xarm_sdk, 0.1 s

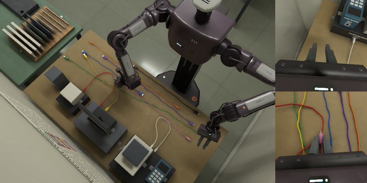R 415 -317 26, 0 -64 -77, -100 0 0, 11. L 471 393 222, 63 16 -76, 26 -97 1, 23. Base. Camera 807 233 1475, -27 -24 -93, -64 77 -1
right.set_servo_cartesian([415.1, -317.1, 26.0, 179.8, -40.0, -89.7])
right.set_gripper_position(85)
left.set_servo_cartesian([471.3, 392.7, 222.1, 179.4, -40.5, 15.3])
left.set_gripper_position(177)
base.move(0.0, 0.0, 0.0)

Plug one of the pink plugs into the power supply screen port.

right.set_servo_cartesian([439.2, -326.2, 57.7, 179.8, -40.0, -82.1])
right.set_gripper_position(0)
left.set_servo_cartesian([471.1, 392.8, 222.2, 179.5, -40.5, 15.3])
